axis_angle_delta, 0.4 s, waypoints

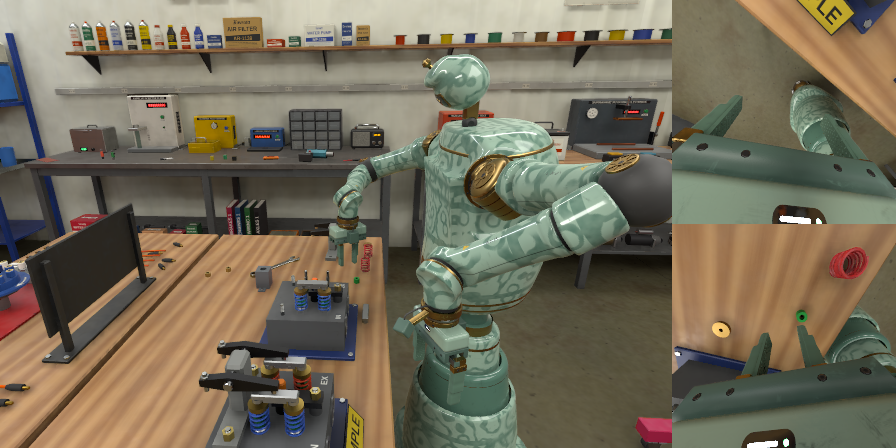R 359 -168 87, 1 0 -100, -91 -43 -1, 37. L 223 430 136, 0 -1 -100, 30 -95 1, 110. Base. Camera 408 1039 661, -1 -94 -35, -100 2 -1

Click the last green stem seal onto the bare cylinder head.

right position: -2.6 -1.3 -4.0; rotation: 0.01 0.18 -0.98 1.0; gripper: 4.1
left position: 0.0 0.0 0.0
base: 0.0 0.0 0.0
